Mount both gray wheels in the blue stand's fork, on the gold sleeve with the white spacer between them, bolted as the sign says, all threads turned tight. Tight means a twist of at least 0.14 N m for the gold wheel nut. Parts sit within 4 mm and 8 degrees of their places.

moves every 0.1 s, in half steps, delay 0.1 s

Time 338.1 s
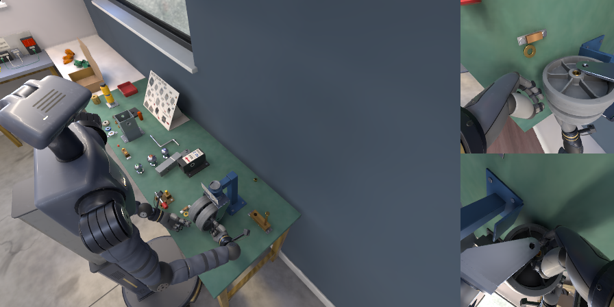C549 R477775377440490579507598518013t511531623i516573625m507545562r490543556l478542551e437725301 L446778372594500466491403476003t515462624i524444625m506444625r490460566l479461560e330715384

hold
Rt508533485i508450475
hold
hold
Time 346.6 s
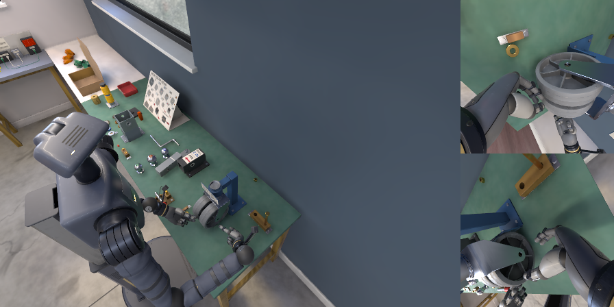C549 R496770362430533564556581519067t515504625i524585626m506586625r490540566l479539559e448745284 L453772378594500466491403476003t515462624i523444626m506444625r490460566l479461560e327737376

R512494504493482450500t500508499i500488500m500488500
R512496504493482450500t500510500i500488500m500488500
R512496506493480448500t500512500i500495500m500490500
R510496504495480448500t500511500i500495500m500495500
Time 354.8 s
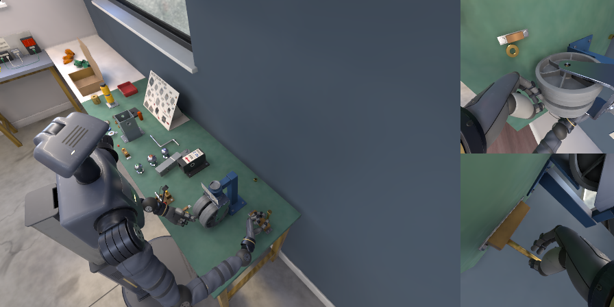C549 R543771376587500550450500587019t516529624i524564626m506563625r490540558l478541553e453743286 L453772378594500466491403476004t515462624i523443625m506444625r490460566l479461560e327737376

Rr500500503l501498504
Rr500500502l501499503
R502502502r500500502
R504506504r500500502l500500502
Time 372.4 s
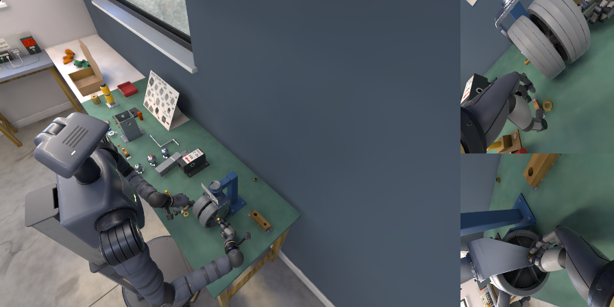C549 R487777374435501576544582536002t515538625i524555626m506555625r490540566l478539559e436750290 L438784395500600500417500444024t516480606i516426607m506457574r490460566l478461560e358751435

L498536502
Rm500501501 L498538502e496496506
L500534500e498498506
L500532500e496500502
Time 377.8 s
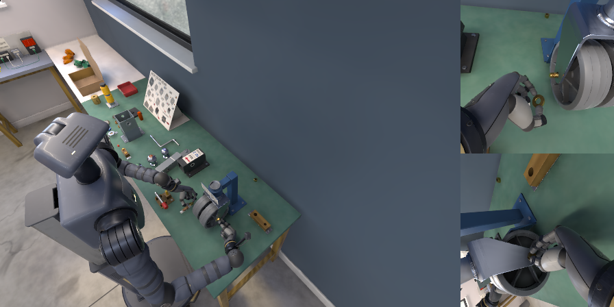C549 R488777374435501576544582537003t515538625i523556626m506556625r490540566l478539559e436750290 L446782404532569435442460429014t517474606i517434608m506456567r490458560l478460554e339743445

Ri500499499 L510498516460480491500
L510496516460478491500
Rm500502501 L510496516460478491500
L510498516460478491500
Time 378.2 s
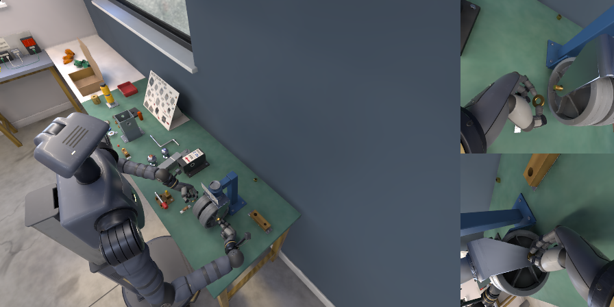C549 R488777374435501576544582536002t515538625i524556625m507555626r490540566l478539559e436750290 L450780407548543424450442436014t517474606i517434608m506456567r490458560l478460554e335741445

L510498516460478491500
L510498514460478491500t499500500i501503498m500500501r500501501
L512498512460478491500
Rm500503501 L514498510460480491500
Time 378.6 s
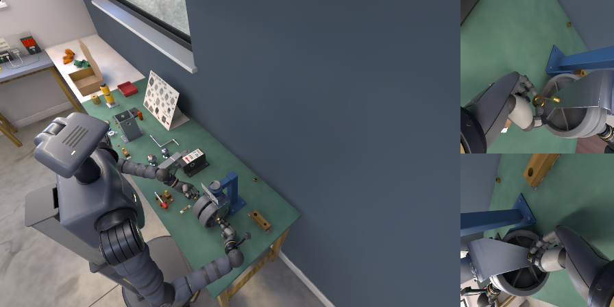C549 R488777374435501576544582536002t515538625i524556625m507555625r490540566l478539559e436750290 L453779410563515424455427448014t517474607i518434608m506456568r490459560l478460554e333740444

L516498502464480491500
Ri500499500 L524498488474486494500
L528498476484492496500
L520498484492496498500
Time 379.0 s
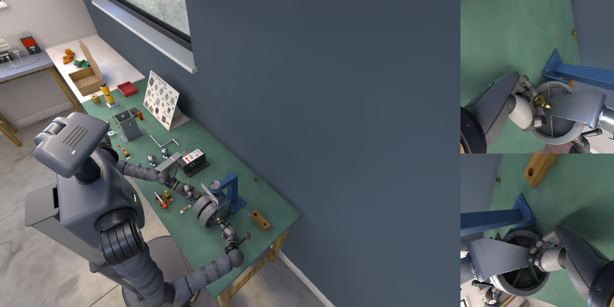C549 R488777374435501576544582536003t515538625i524556625m506556625r490540566l478539559e436750290 L458777409573494431457419461014t517474607i518435607m506456568r490459561l478460555e335743441

hold
hold
L498500500
hold
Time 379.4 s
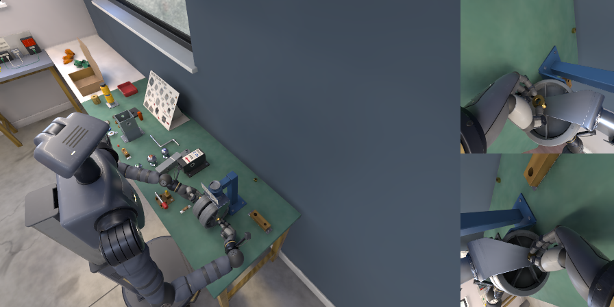C549 R488777374435501576544582536002t515538625i524556625m506556625r490540566l478539559e436750290 L460777408573492432457418463014t517474607i518435607m506456568r490459561l478460555e336744440

Rm500502502 L502498494498504498500
L506498492498508496500
R498500502 L506500494
L506500494
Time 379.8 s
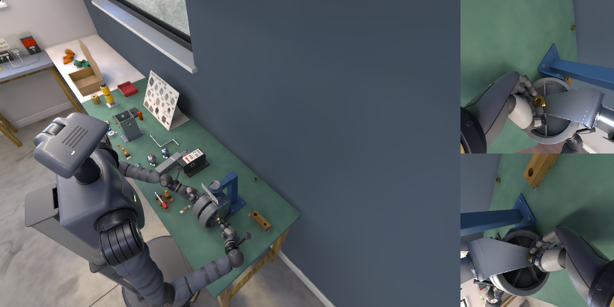C549 R488777374436501576544582536002t515538625i524555625m506555626r490540566l478539559e436750290 L460777406571490430454418465014t517474607i518435607m506456568r490459561l478460555e338743443

L506500490
Rm500503501 L506500492
L502500496
hold
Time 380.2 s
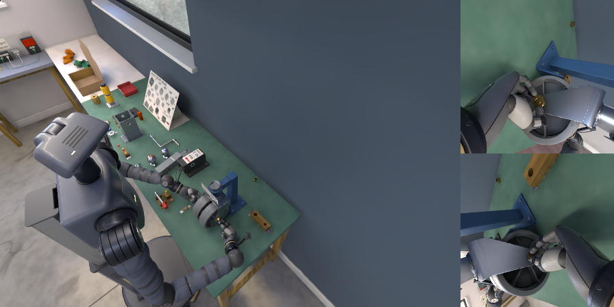C549 R488777374435501576544582537002t515538625i524555625m506556626r490540566l478539559e436750290 L462777405571490430454418465014t517474607i518435607m506456568r490459561l478460555e339744441

Ri500501500
hold
L500500500
L504500496t501498499i500502500
L506500492
L508500492
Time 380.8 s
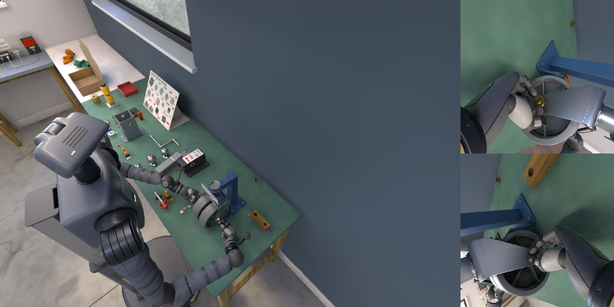C549 R488777374436501576544582536003t515538625i524555625m506556625r490540566l478539559e436750290 L462777404571490430454418465014t517474607i518434608m506456568r490459561l478460555e340745440

L508500492
hold
L500500498
hold
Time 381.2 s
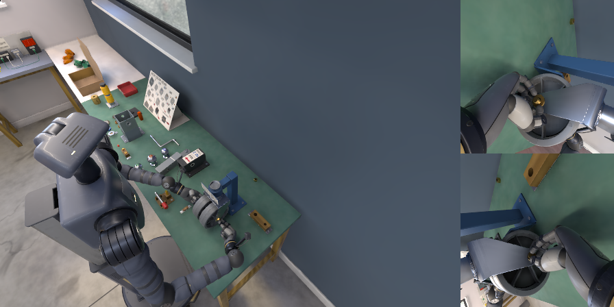C549 R488777374436501576544582537003t515538625i524555625m506556625r490540566l478539559e436750290 L464777402571490430454418465014t518474607i518434608m506456568r490459561l478460555e340746438

Ri500501501m501501501
Rt500496500i500505501m501505501 Lt499500499
R502500498t500488499i501515500m501515500 Lt500500499i500501500
R504500494502500498500t500489500i501517500m500516500 L498498504t500501500i500499500
R506500494510500488500i500509500m499510500 L488494514t500502500i500497500
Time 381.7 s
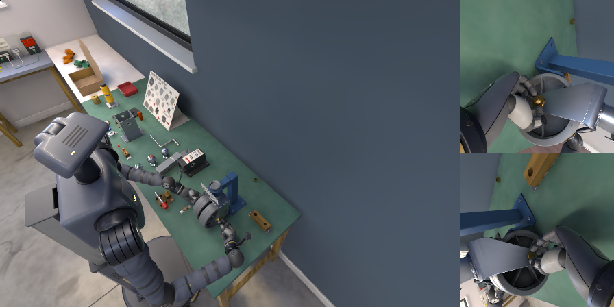C549 R488777373435500576544582537024t515529624i524567625m507568626r490540566l478539559e436750290 L463777403571490430454418465014t518474606i517434608m506456568r490459561l478460555e340746439

R504500496518500478500i499500500m499500500 L478490524t500504501i500496500
R500500500524500474500t500499500m500496500 L474486528t499506500i499493500m500500501r500500501l500500501e483474544
R498502502524500474500i500498500 L476486528t499504500m500500503r500500502l501501502e485472544
R500502502524502474500 L486492518m500500504l501501504e490482524
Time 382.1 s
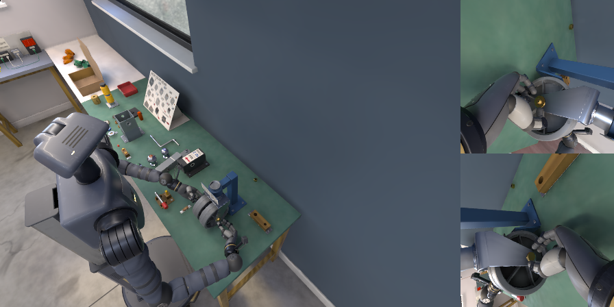C549 R488777373435500576560562550026t515527625i524568626m507567626r490540566l478539559e432751291 L458774409571490430454418465024t517480607i517427608m506456570r490459562l478461556e336741446

R502500500522502474500 Lm500500504r500500502l501501503e496494508
R500500498514500484500 Lm500500503r500500502
Lr500500502l500500501
Lm500500501r500500502l500500501
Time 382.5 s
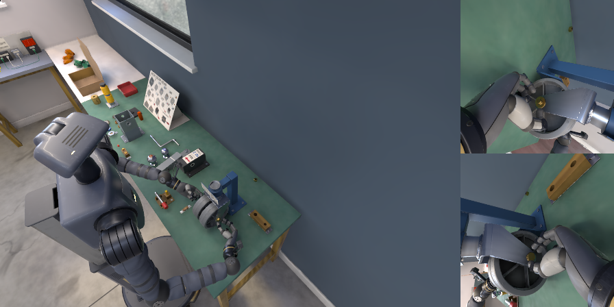C549 R488777373436500577566552555026t515527625i524568626m507567626r490540566l478539559e430752293 L458774409571490430454418465024t517480606i517426608m506456574r490459564l479461559e336740447

hold
hold
Lt500502504i500497505m500500504
Lt502510513i501487514m499495523
Lt500521517i502476516m498472544
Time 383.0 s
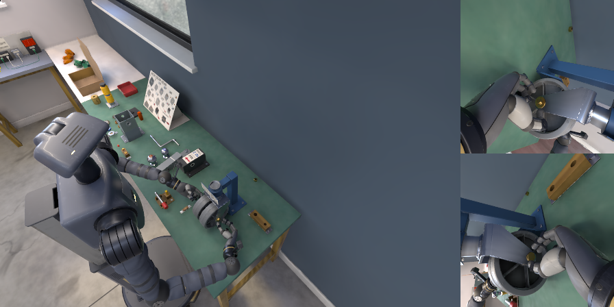C549 R488777373436500577566552555026t515527625i524568626m507567626r490540566l478539559e430752293 L458774409571490430454418465030t517483612i516421615m506457582r490459565l478461559e336740447

Lt499527512i504474509m499448544
Lt500521504i506486503m500445526r500501501
Lt498511499i505493499m502466506
Lt498505499m502484500
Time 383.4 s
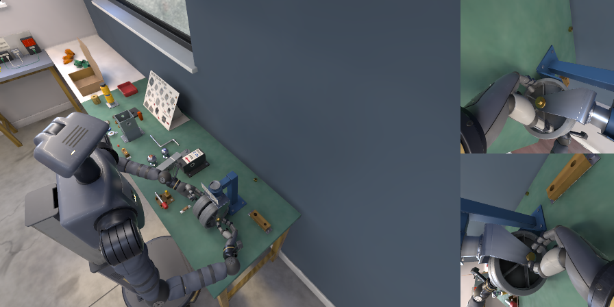C549 R488777373436500577565552555026t515527625i524568626m507567626r490540566l478539559e430752293 L458774409571490430454418465096t517510624i522396625m505400626r490460566l478461559e336740447

hold
Li501499500
L498498504500502500500t500494501i501504501m500504499
L496486520508506500500t500486502i500512501m500512500
